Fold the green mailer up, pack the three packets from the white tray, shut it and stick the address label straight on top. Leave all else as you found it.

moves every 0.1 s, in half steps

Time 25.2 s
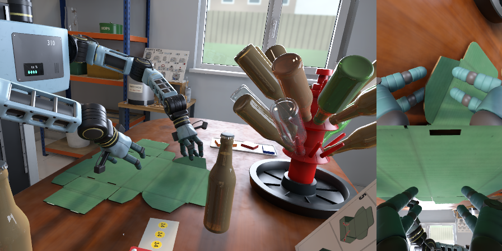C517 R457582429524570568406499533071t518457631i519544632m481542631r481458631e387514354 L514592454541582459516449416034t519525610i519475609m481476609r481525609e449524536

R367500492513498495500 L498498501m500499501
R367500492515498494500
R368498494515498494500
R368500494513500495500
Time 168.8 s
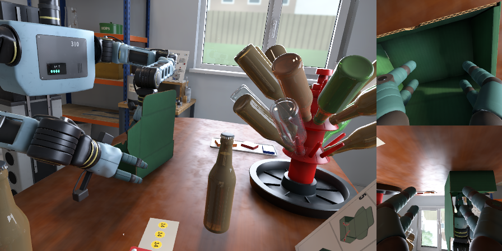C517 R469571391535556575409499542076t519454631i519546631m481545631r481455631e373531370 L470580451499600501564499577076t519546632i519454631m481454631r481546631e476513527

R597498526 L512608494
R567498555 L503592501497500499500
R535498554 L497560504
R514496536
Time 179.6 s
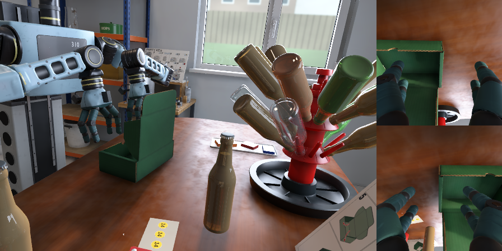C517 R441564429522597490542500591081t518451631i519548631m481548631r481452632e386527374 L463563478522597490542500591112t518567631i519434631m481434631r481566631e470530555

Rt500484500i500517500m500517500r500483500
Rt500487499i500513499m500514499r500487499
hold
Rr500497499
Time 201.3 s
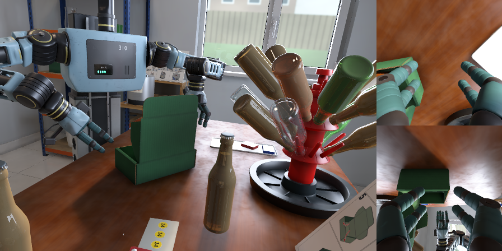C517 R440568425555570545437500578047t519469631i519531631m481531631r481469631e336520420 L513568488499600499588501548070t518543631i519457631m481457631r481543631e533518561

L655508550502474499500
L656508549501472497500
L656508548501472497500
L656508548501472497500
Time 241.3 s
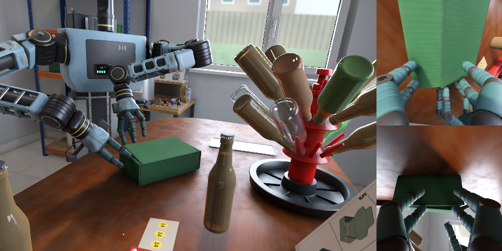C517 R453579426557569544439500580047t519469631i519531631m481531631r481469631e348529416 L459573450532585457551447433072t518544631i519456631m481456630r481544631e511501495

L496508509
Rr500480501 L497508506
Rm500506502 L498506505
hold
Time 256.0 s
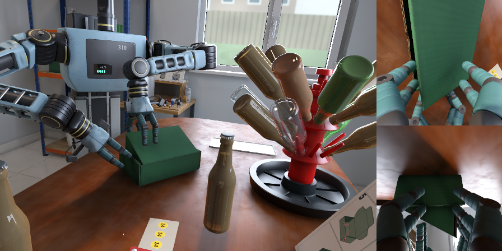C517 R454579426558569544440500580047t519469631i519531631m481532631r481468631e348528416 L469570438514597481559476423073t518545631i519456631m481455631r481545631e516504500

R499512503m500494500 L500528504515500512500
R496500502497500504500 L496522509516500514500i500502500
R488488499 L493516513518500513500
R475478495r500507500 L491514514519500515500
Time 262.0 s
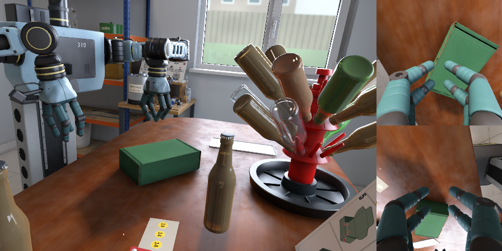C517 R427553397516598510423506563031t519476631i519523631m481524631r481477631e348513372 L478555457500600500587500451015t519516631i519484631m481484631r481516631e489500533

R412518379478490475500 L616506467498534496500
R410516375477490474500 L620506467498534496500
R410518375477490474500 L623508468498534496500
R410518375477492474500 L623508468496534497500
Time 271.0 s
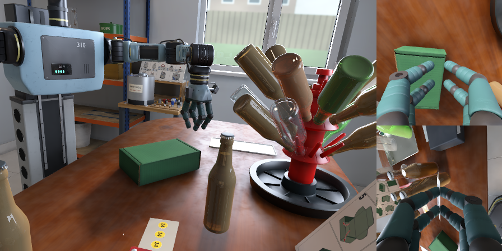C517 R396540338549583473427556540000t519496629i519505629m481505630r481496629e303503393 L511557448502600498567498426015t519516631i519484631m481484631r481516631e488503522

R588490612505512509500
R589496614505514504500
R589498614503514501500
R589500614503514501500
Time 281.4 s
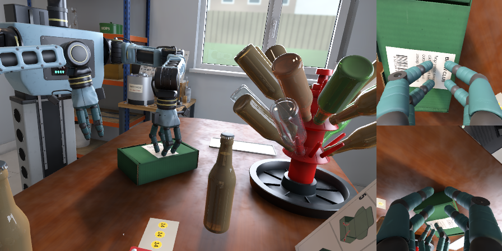C517 R435561425520598504471502596017t519484631i519516631m481517631r481483631e367516374 L487575436502600499568498427018t519516631i519482631m481484631r481517631e485510512

hold
Lr500499500
Li500505500
Lm500499501
R502502499 Lt499500500i500505500
Li500505500
Li500505500
Lr500499501
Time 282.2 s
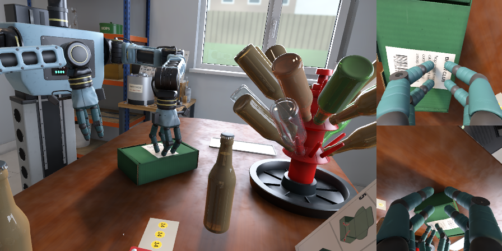C517 R435562425519598504471502596017t519484631i519516631m481517631r481483631e367516374 L487575436502600498568498427015t518516631i519484631m481484631r481517631e485510512

hold
Lr500499501
Lm500501500
L498496501t501501501i500500499
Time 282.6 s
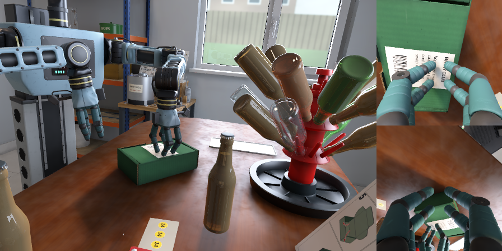C517 R435562425519598504471502596017t519484631i519516631m481517631r481483631e367516374 L487575436502600498568497427013t518516631i519487631m481483631r481516631e485510513

L498470501
R501500502 L490454512t501501500i500499499
L472452533503500501500i500497501
R497498504 L458462553i500497501
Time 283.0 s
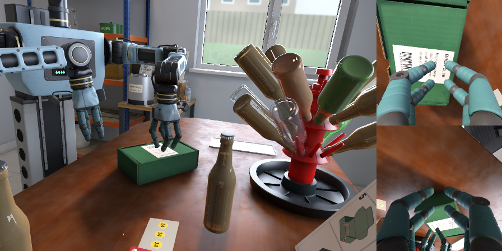C517 R436562425519598504471502596017t519484631i519516631m481517631r481483631e367516374 L486570437502600498568498426014t519517631i519486630m481484631r481516632e486507514

L448474565504500503500t499499500r500500499
L457490556
L472514537
L484534517
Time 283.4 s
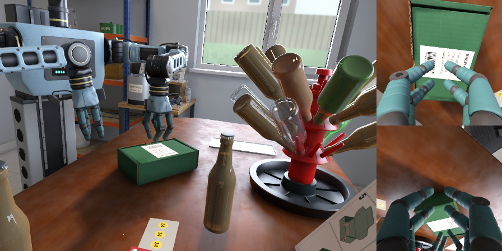C517 R435562425519598504471502596017t519484631i519516631m481517631r481483631e367516374 L479568446501600499568499426015t518516631i519484631m481484631r481516631e488506522

L494542505
L496540502
L499536503
L499528503
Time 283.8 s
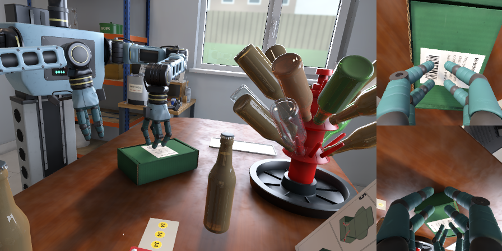C517 R435562425519598504471502596017t519484631i519516631m481517631r481483631e367516374 L479575446500600500568500426015t518516631i519484631m481484631r481516631e488509522

hold
L498508501497498499500
L497508504494498497500
L497508504493500495500t501501500r500501501
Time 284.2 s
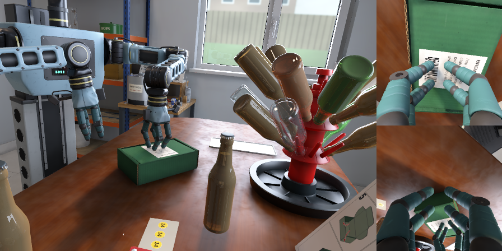C517 R435562425519598504471502596017t519484631i519516631m481517631r481483631e367516374 L479576446501600498568498427015t518515631i519484631m481484631r481515631e488509522

hold
Lt501501500i500499500m500499500
Lt500501500
Li500498500
Lt499500500i500498501m500498501
R498496501t500493500i500507500m500507500r500493500 L498500501t500506500i500491501m500491501r500508500
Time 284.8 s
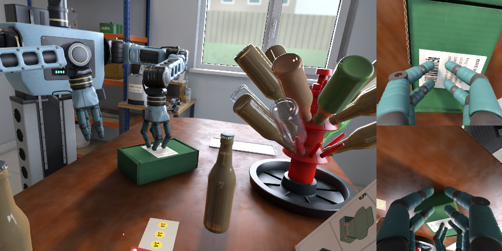C517 R435562425519598504471502596017t519484631i519516631m481517631r481483631e367516374 L479576446503600496568495427016t519517631i519485630m481484630r481515631e488509523

R490484503t500481500i500519500m500518500r500482500 L499468503t500521500i500477501m500477501r500523500
R481468503t500471500i500530500m500530500r500471500 L503430505503500501500t500530500i500460498m500460498r500539498
R473454505t500471500i500530500m500530500r500470500 L518404522504500503500t500529500i500463498m500463498r500533499
R470448507t500481500i500521500m500521500 L535400541i500480499m500480499r500520499
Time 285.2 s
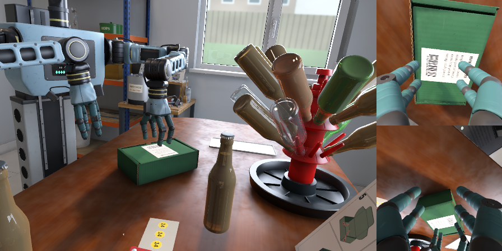C517 R433558425519598504471502596067t519457631i519541632m481540631r481460632e366514373 L479568447503600497568496427073t519543631i519454631m481454631r481545631e488506525

R470448507 L552418561i500494500m500494500r500507500
R471452506 L568436575m500501501
R479466504 L575450583
L577456586r500499500
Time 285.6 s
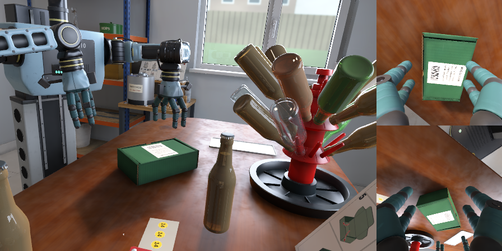C517 R429550426519598504471502596087t519449631i519551631m481551631r481449631e364511372 L489556458502600498568497427088t519552631i519448631m481448631r481552631e489502536

L577458588i500501500e495484573
R498498501 L575460583
L554470560
L529484534
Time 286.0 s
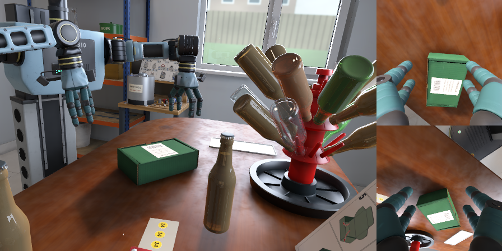C517 R428549426519598504471502596087t519449631i519551631m481551631r481448631e363511372 L501550471501600497568497427087t519552631i519448631m481448631r481552631e488500548

hold
hold
hold
hold
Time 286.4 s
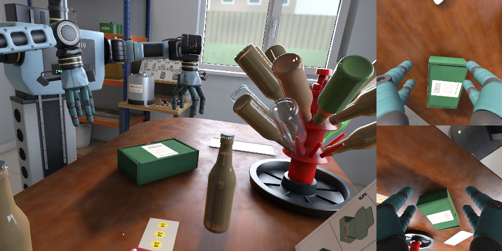C517 R428550426519598504471502596087t519449631i519551631m481551631r481448631e364511372 L503549472502600498568497427087t519552631i519448631m481448631r481551631e488500549

hold
hold
R496498502
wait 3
R498498501
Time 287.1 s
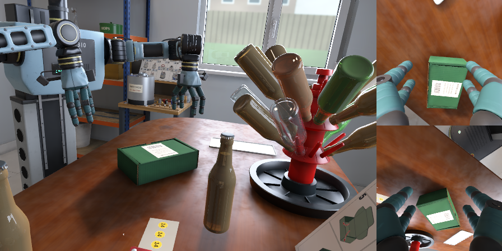C517 R428549426519598504471502596087t519449631i519551631m481551631r481448631e363510372 L503549472502600498568497427087t519552631i519448631m481448631r481551631e488499549

hold
hold
hold
hold
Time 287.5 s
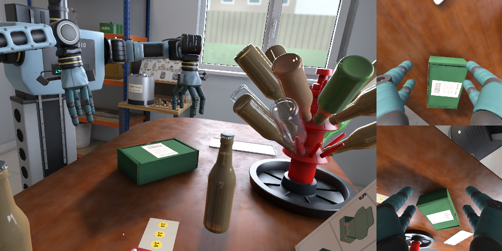C517 R428549426519598504471502596087t519449631i519551631m481551631r481448631e364510372 L503549472502600498568497427087t519552631i519448631m481448631r481551631e488500549

done
